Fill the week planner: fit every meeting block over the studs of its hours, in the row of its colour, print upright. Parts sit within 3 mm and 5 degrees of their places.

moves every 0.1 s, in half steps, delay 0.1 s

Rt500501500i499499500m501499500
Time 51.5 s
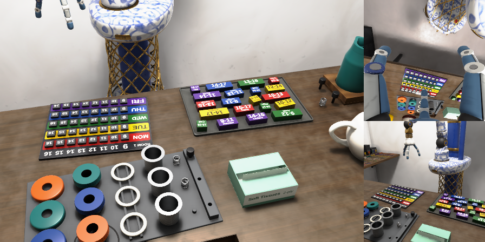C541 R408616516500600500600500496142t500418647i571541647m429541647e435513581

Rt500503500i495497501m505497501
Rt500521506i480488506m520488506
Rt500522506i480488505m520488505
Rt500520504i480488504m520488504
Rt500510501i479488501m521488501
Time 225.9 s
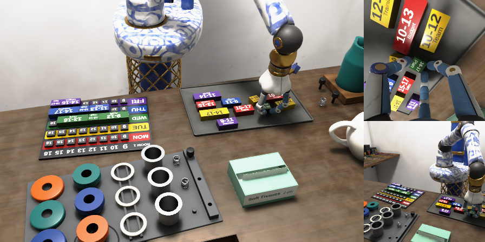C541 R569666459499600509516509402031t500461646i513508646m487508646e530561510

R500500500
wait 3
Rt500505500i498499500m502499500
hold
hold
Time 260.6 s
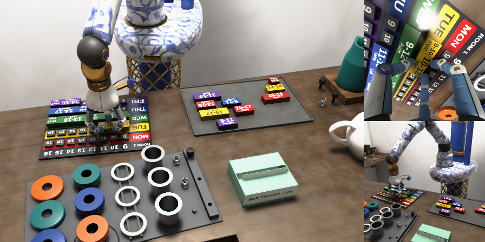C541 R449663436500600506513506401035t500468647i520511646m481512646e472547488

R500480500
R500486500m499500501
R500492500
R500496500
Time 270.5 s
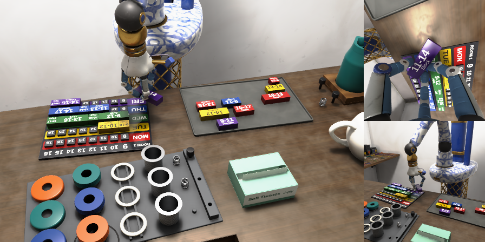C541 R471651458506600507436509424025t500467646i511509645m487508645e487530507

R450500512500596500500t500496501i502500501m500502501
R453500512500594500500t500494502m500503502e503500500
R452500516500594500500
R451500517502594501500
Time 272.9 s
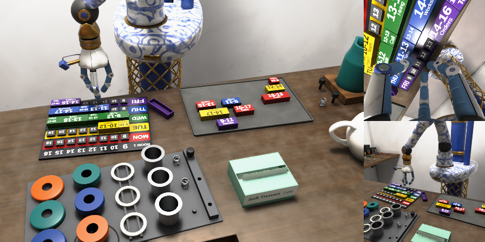C541 R437659473502600491488509599027t500467647i514508646m485508647e485536500

Rt500523489i513507504m487508504
Rt500522487i512507502m488507502
Rt500518487i510506501m490506501
Rt500516488i510506500m491506500
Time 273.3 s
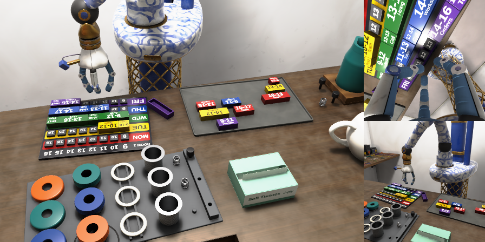C541 R437659473502600491488509599032t500491639i527515650m472516650e485536500

Rt500513489i510506499m491506499
Rt500512491i509505499m491505499
Rt500512486i510506499m491505499
R500500500t500512487i510506499m490505499
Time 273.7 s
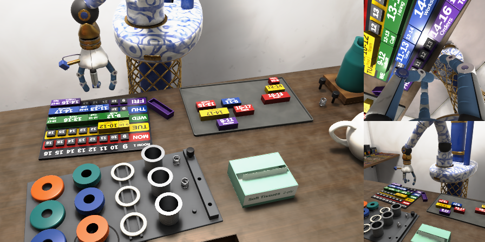C541 R437659473502600491488509599055t500514623i540523650m460523650e485536500

Rt500510488i510506498m490505498
Rt500505492i509505498m491505498
R500490500t500502495i508504498m492505498
R502482501t500501496
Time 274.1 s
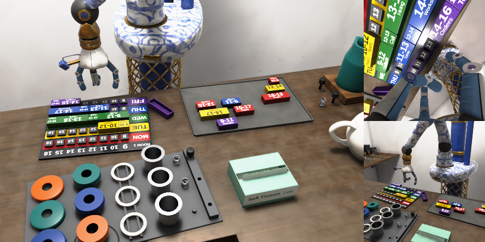C541 R437659473502600491488509599080t500526608i551530648m449529648e485536500

R504478501497496500500t500501496m497502499
R510480497496488499500t500501496
R528488497491464495500t500500496
R546498496483440492500t500500497
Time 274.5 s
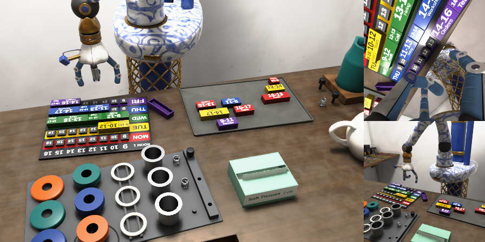C541 R438655472502599489483511598089t500527603i556532647m444532647e486533504

R559500493480422487500t500500498
R567500492482410481500e461490505
R571500490483406476500e468506485
R574500487485404471500e472518471
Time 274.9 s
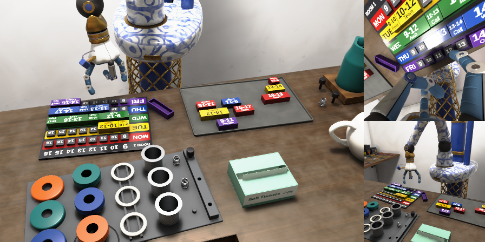C541 R451654470519596482436527572089t500527600i556532647m444532647e478528508

R574502487490404467500e480532457
R572502485496406469500t500499498
R575502485502406468500
R575502485507406468500t500499498
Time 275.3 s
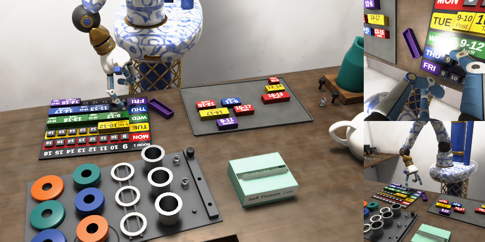C541 R468654467547588499412547510089t500527599i556532647m444532647e474534500

R569502486512412471500t500500498
R565502488514420478500
R554502489512436484500e532558462
R537502491511456489500t500500501e527546472
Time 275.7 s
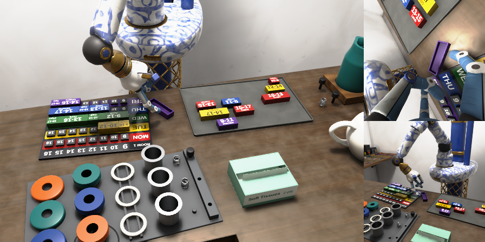C541 R484654465551576541435565460088t500527597i556532647m444532647e477547488

R522506497508474493500e514532483
R508508499502490497500e506516492
R503506500t500500501
hold
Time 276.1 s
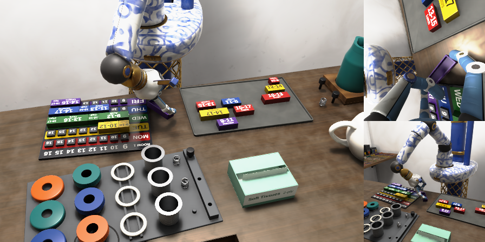C541 R489655464543571556449571451088t500527597i556532647m444532647e481555484

R500502500t500501502
Rt500501501
Rt500500498
Rt500499498
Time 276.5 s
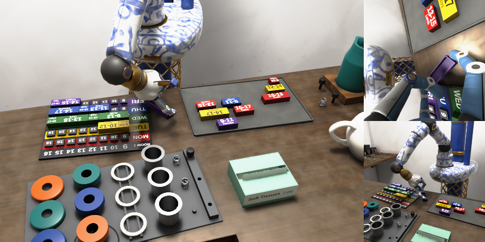C541 R489656464544570556450571450089t500527598i556532647m444532647e481555484

Rt500499498
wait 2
R499508502t500499499
R498514503497498500500
R499518502t500500501
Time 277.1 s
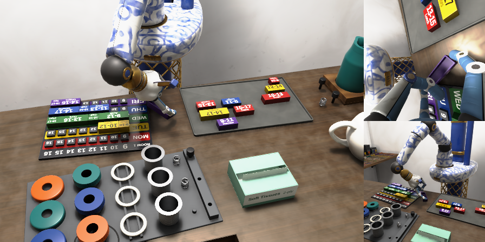C541 R489657464544571556450571450088t500526596i556532647m444532647e481555484

R497520500t500501501
R498520499
R498516499t500501501
R497510500t500501502
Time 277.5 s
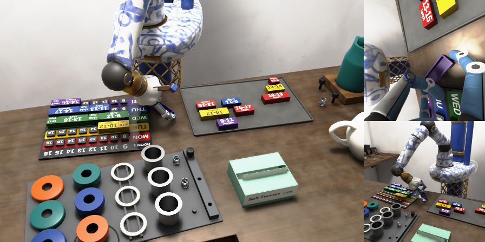C541 R489661464543571556450570449088t500527597i556532647m444532647e481558482

R497506500t500500501
Rt500499499
R500502500t500499499i500501499m499502499
Rt500499499i500503499m498504499
Rt500499498i500504499m498505499
Ri501505499m498506499
Rt500500499i501505500m498507500
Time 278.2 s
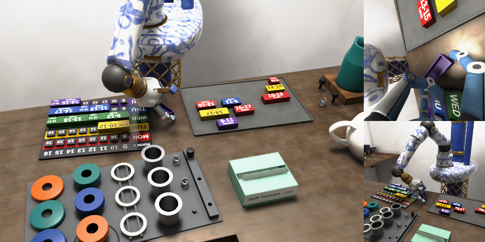C541 R488662464543571555450570449088t500526596i556532646m443532646e481559482

Ri490497501m509499501
Rm511498501
Rt500500501
Rt500501501i495498500
Rt500501502i494499500
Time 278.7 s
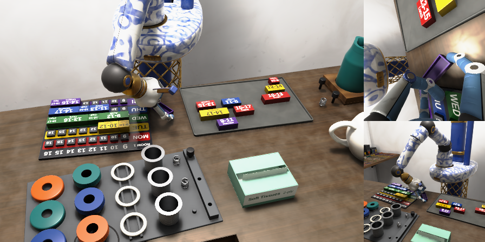C541 R488663464543571555450570449081t500526596i550530647m448530647e481559482

Rt500501502
Rt500501502
Rt500501502
Rt500501502
Rt500501503
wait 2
R500498500501502498500
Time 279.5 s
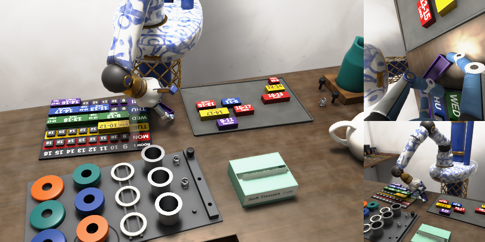C541 R488663464543571555450570449082t500529602i550530647m448530647e481559482

R500498503501506498500
R499496504497514500500
R499496507494520501500
R500498510493526502500
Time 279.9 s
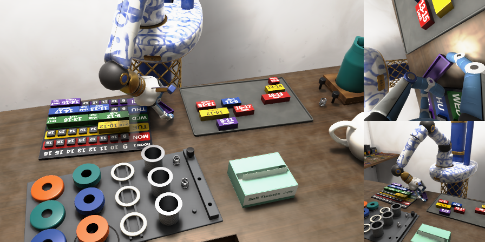C541 R488662465546571553447570452082t500529602i550530647m448531647e480557482

R501498511491530505500
R504498511488532509500
R504500511489532511500
R505502509489528514500
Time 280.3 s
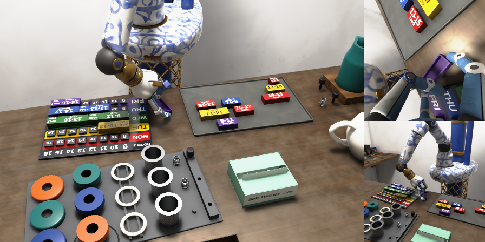C541 R489662467554577534433563462082t500529602i550530647m448531647e478550487

R507502508489524517500
R508502509488520521500
R509504507489516524500
R512504507488510529500
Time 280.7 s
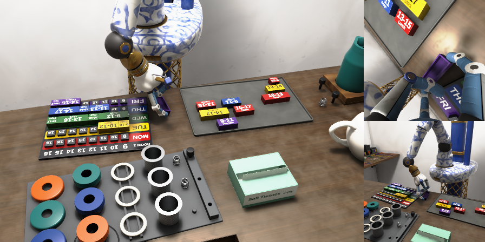C541 R491663468547587518419550470082t500529602i550530647m448531647e482541494

R514504505487504533500
R514504505489502534500
R512504504489500534500e565488543
R512504504487500536500
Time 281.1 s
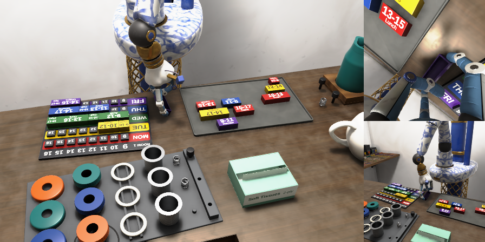C541 R493665469525597509408526471082t500529602i550530647m448531647e492536502

R514506505487500536500
R512508504489500534500
R513508503489500534500
R512510504487500536500
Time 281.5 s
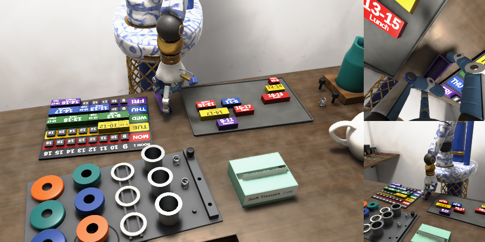C541 R495666470498600500405498470082t500529602i550530647m448531647e508536512

R510510503487498536500
R510510503489498534500
R509512502487500533500
R506512502487500533500
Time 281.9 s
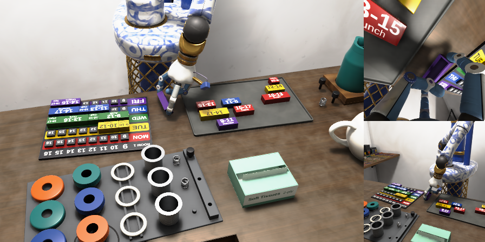C541 R497668470472596492409471471082t500529602i550530647m448531647e528545524

R506512502488500531500
R506512502489500530500
R506510502490500525500
R503508502492500519500
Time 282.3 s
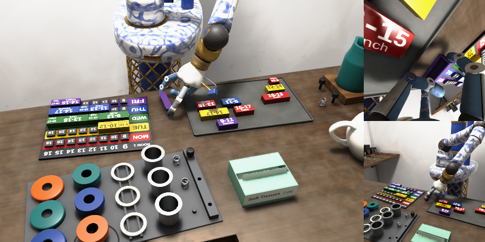C541 R497671470451586485418448474082t500529602i550530647m448531647e544562537

R500506500495500514500
R500504500497500508500
R499502502499500504500
hold
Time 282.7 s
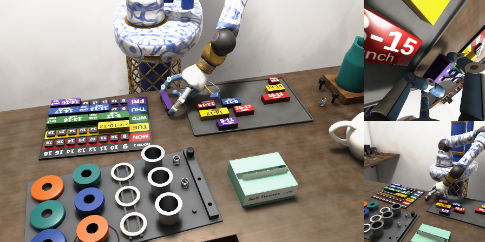C541 R497671470443580482423440476082t500529602i550530647m448531647e549571544

hold
Rt500499498i506503500m495503500
Rt500499499i507504499m494503499
Ri509505499m493504499
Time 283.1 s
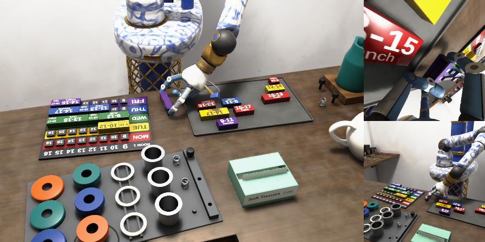C541 R497672470443580482424440476085t500528601i552531647m447532647e549572544

Rt500500501
Rt500500501i503501500m498500500
Ri500499500
Rt500499499
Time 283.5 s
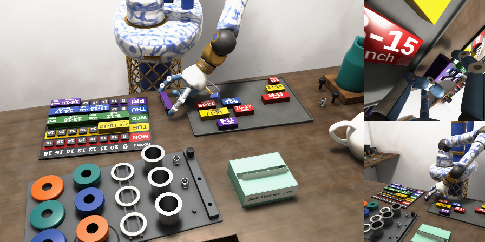C541 R497672470443580482424440476094t500528602i559535646m441534646e549571544

Rt500499499
hold
Rt500499499
Rt500500498
Rt500500498
Rt500500497
R500496500502500494500t500500498
R500494500505500486500t500500499
R500492500507500478500t500500501
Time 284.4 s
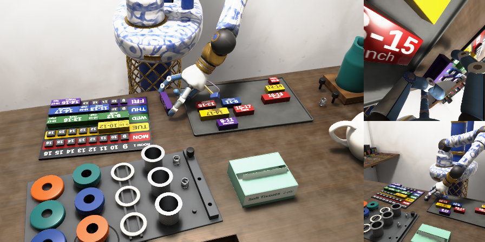C541 R497671470444581483423441476092t500527597i558534646m441534646e549570543

R500490500511500470500
R497488500513500467500t500499499
R497488500511500466500t500499499
R497488500511500466500t500499499
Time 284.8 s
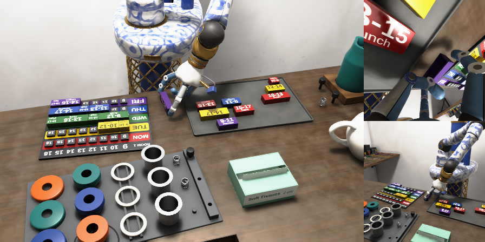C541 R498670471462592489413461472092t500527598i558534646m441534646e538554532

R497488500511500466500t500499498
R496490499511500466500t500500498
R496490499513500467500t500500499
R494490498513500467500
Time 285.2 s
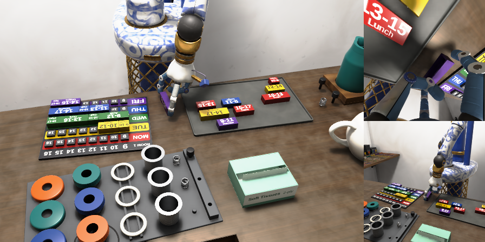C541 R498668471484599495406483470091t500525596i558534646m441534646e519539519

R494490498511500466500t500500501e422480454
R494492498511500466500
R494492498514500465500t500501501
R491494498514498465500t500501501
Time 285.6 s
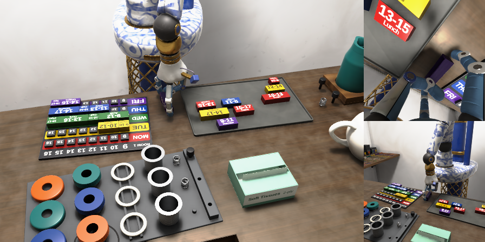C541 R498666470509600503405510469091t500526596i558534646m441534646e501534509

R491494498511500466500t500501502
R491494498511500466500t500500501
R491496498512500469500t500499499
R492498497509500472500t500499499
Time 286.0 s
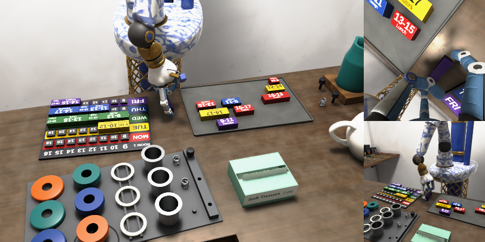C541 R497664470535593511412537471092t500527598i558534646m441534646e488536501

R494498498507500478500t500499499
R496500499505500486500t500499498
R497500500503500492500
Rt500500499
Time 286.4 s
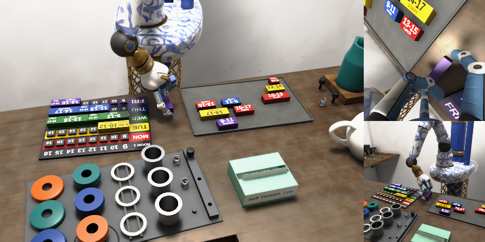C541 R496663470552584517421555473091t500525596i558534646m441534646e481540495

hold
Rt500501501
hold
Rt500501501
Rt500501502
Ri493496501m507496501
Ri491495501m508495501
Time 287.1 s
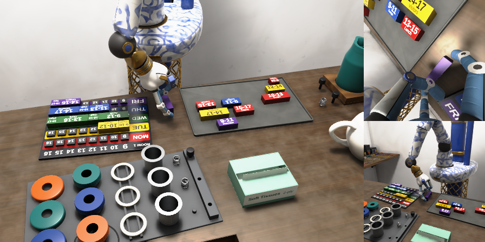C541 R495663470553583517422556474092t500527597i558534646m441534646e480540494

Rt500499499i492495501m508495501
Rt500499499i494496500m506497500
Ri494496500m505497500
Rt500499499i493496500m506497500
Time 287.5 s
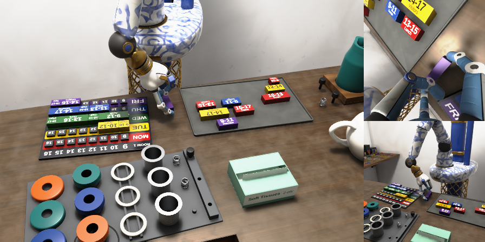C541 R495663470553583517422556474080t500526597i551529647m448529647e480540494

Ri491497500m508498500
Rt500500499i489498500m510498500
Ri488499500m512499500
Rt500501500i488500500m512500500
hold
